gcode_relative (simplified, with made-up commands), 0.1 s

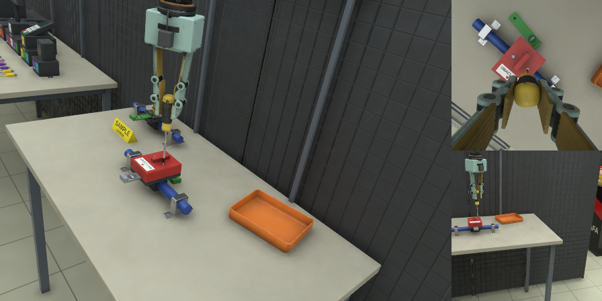R 888 -541 274, 0 0 -100, 55 -83 0, 32. Base. Camera 367 -1287 651, 63 62 -47, 75 -65 16

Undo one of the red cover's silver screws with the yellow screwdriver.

G91 G1 X0.2 Y0.6 Z0.5 A0.0 B0.0 C-8.8 S0.0
